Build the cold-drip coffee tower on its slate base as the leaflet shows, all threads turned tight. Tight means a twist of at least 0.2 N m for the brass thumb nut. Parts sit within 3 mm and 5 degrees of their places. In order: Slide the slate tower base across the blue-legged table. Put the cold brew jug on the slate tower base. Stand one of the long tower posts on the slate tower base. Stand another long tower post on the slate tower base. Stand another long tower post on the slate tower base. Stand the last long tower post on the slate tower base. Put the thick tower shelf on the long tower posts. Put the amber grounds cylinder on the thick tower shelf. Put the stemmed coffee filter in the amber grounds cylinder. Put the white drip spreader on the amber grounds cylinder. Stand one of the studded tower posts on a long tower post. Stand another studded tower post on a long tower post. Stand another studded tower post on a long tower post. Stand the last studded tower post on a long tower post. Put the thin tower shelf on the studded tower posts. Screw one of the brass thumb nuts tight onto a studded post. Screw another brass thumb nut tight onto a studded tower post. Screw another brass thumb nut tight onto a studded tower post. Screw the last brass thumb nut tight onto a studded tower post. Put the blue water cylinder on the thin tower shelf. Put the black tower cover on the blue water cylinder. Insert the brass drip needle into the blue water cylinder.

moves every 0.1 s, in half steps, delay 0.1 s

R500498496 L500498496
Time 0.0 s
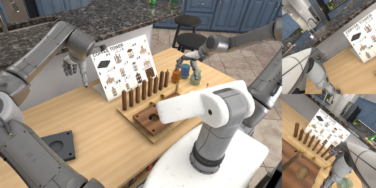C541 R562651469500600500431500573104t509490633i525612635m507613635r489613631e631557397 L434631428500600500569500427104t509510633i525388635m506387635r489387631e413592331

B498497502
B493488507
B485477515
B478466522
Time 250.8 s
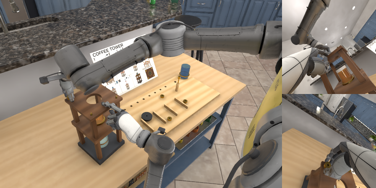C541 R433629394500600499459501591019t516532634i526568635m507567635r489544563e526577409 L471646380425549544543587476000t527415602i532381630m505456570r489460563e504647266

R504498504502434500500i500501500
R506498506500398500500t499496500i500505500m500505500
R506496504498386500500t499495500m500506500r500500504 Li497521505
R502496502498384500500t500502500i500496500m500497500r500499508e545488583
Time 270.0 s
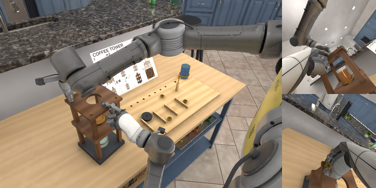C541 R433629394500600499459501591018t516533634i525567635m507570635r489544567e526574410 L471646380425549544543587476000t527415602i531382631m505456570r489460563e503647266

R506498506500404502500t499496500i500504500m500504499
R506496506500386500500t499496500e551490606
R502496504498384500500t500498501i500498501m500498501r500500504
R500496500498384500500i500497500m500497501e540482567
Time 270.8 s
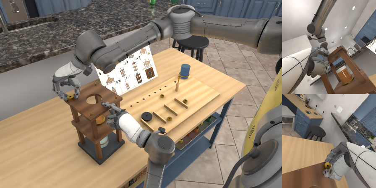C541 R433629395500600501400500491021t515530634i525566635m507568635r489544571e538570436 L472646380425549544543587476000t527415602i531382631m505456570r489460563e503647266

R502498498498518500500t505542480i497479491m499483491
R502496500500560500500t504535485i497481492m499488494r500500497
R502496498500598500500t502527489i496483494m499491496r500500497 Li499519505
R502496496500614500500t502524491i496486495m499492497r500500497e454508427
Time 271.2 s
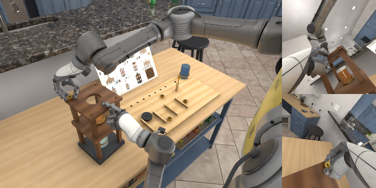C541 R433629395500600499404501529013t516535634i527566635m506563633r489544567e536573432 L472646380425549544543587476000t527415602i531382631m505456570r489460563e503647266

R502496496502616500500t501515495i498491497m500496498r500500499
R502498496504616500500t500503499i501498499m501499499r500500502
R504498496504598500500t500500499i501500500m501500500
R502500496502556498500t500500499i500501500m500501500
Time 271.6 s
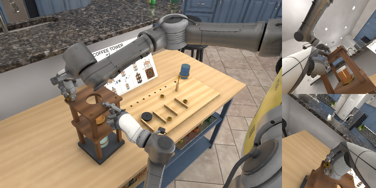C541 R433629394500600499447501585016t516533634i527566635m507564633r489544567e527575412 L472646380425549544543587476000t527415602i532381631m505456570r489460563e503647266

R502500500502502498500i500501500e496494488 Li498519504
R502498504502444500500t500501500i500501500m500501500e520488559
R504496506502404500500t500497501i500504500m500503500
R504496504500388500500t499495501i499506500m500507501r500500501
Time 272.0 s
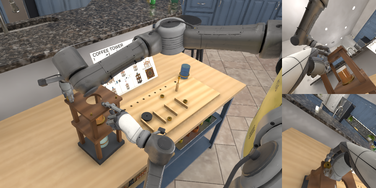C541 R433629394501600501430500571020t515532634i527569635m506567634r489544568e530573420 L472646380425549544543587476000t527415602i531382631m505456570r489460563e503647266

R502496502498384500500t500498501i498496500m500503502r500500504e547488588 Li498519505
R500496502498384500500t501515497i498490498m500494499r500500502 Li498519505
R500496502496402502500t502524493i498485496m500488496r500500499
R500500502496444504500t502519494i498491497m500491497r500500497
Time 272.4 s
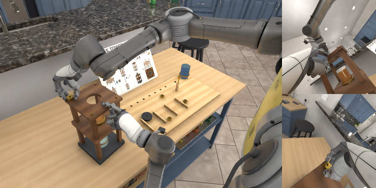C541 R433629394501600502400501507017t516534634i526567635m506567634r489544570e538570435 L472646380425549544543587476000t527415602i531381631m505456570r489460563e503647266

R502500502t501519494i498489497m500493498r500500497
Rt501519494i498488497r500500497
Rt501520493i498487496m500493497r500501497
Rt502521492m500492496
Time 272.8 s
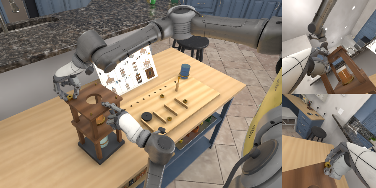C541 R433629394499600500400500491014t516535634i526566636m507565634r489544566e539571436 L472646380425549544543587476000t527415602i531381631m505456570r489460563e503647266

Rt502523492i497487495
R502500500t502524491m499491496r500500499
Rt502525490i497486494
R502500500500518498500t502526490r500501498
R502498500500560498500t502526490i497485495m500490496
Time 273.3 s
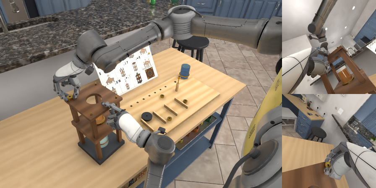C541 R433629394500600500400500493014t516535633i526566635m506565634r489545564e538571436 L472646380425549544543587476000t527415602i531381631m505456570r489460563e503647266

R500498500500596500500t502527489i497484494e469506453 Li499519505
R502498498502612500500t502528488m500489495r500500499
R502498498502616500500t501518494i498490496m500493497
R502498496502616500500t500503499i500499499m500499499r500500501e448510386
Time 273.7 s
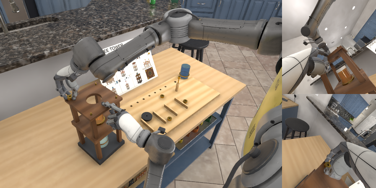C541 R433629394500600499418501557013t516535633i526566635m506565634r489546562e531573423 L472646380425549544543587476000t527415602i531381631m505456570r489460563e503647266

R504500496504598500500t500499500i500501500m500501500r500500501
R504500498504556500500i500501500
R502500500502502498500i499501500m500501500
R504498504502442498500t500499500m500501500e518494557
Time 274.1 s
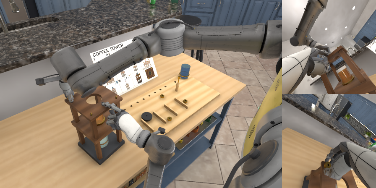C541 R433629394500600500460500592018t516533634i526568635m506567634r489546563e526574410 L472646380425549544543587476000t527415602i532381631m505456570r489460563e503647266

R504498504500402500500t499497500i500504500m500504500 Li497519505
R506496504498388500500t499494500i500506500m500507500r500499503e549492604
R502496504498384500500t500502500i500497500m501503501r500498508
R500496502498384500500i500495500m501502501e540484567
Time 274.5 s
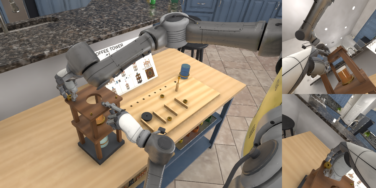C541 R433629395501600501411501546027t515529634i526572635m506572634r489545565e534572430 L472646380425549544543587476000t527415602i530381631m505456570r489460563e503647266

R498496500496402502500m501502501
R500498500496444504500t501503500i500496500
R502500502t501512497i499494498m500493498r500500499 L500508500
R502500500t503529489i497487495m499484494r500500497
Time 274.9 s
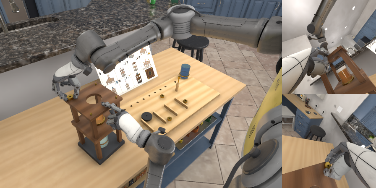C541 R433629394500600501400500491021t516532634i526566635m507574635r489544571e538570436 L472646380425549544543587476000t527415602i531381631m505456570r489460563e503647266

R500500500498518500500t505543478i496479490m499478490
R500498500500560500500t505541478m499484492r500500497 Li499520505
R500496500500598500500t505541478i497478490m499483492r500500497e469506453
R502496498500614500500t505540479i496478491m499482492r500500497
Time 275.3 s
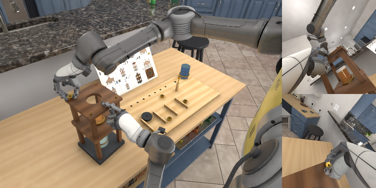C541 R433629395500600500402500519013t516537633i526564634m506568633r489544567e536572432 L472646380425549544543587476000t527415602i531381631m505456570r489460563e503647266

R502496498502616500500t502526490i496487496m500489496r500500499
R502496498502616500500t500504499i498498499m501499500r500500502e444506386
R502498496502600500500t500499500i501499499m501502500
R502500498504556500500i500500499
